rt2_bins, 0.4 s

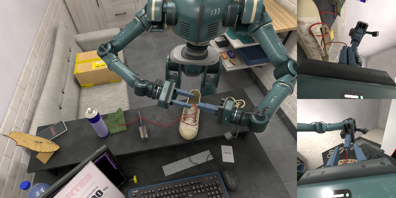R 481 -11 175, 11 98 -14, 99 -11 -1, 44. L 485 36 152, -31 -94 -13, -1 -14 99, 2. Base. Camera 951 -30 785, -59 -19 -79, -20 98 -9

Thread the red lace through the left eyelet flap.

0 128 132 128 129 127 128 153 128 128 128 128 128 128 255 128 128 128
